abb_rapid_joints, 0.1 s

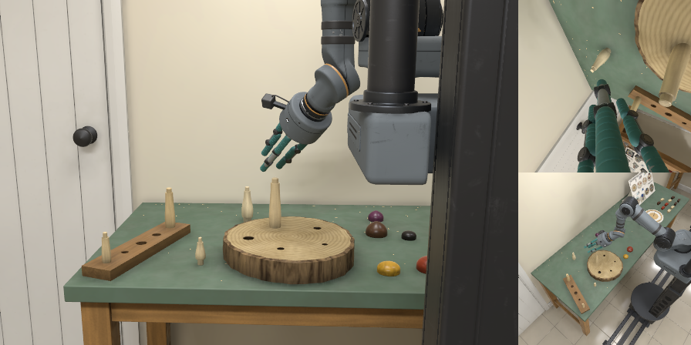R joints -55 43 56 125 -11 -57 104, 603 328 1009, 58 47 -67, -52 -43 -74, 38. Torso joints 932. Base. Camera -705 279 1274, 97 6 -22, 6 -100 0
MoveAbsJ [-55.4,43.3,56.0,124.7,-11.4,-56.6,104.2], vmax, fine, tool0;
g_MoveTo 38.3;
Set_torso [931.6];
Set_base [0.0,0.0,0.0];

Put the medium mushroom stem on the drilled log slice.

MoveAbsJ [-47.9,35.3,60.8,112.6,-21.0,-47.4,106.9], vmax, fine, tool0;
